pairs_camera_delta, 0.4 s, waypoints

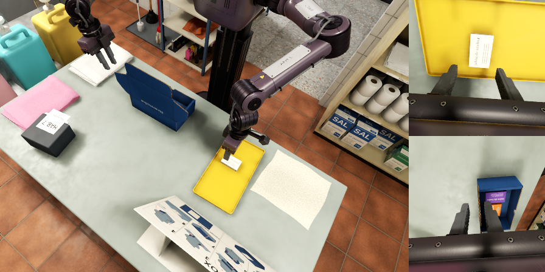R -340 -261 920, 16 61 77, 50 -73 47, 24. L 98 51 931, -9 52 85, -52 70 -49, 62. Base. Camera 1749, 9 -52 -85

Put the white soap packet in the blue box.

R: position x=+0 y=+0 z=+0 | L: position x=+10 y=+15 z=-5 rotation rx=-0.2 ry=+0.0 rz=-0.1 | base forward=+0 left=+0 turn_left=+0.0
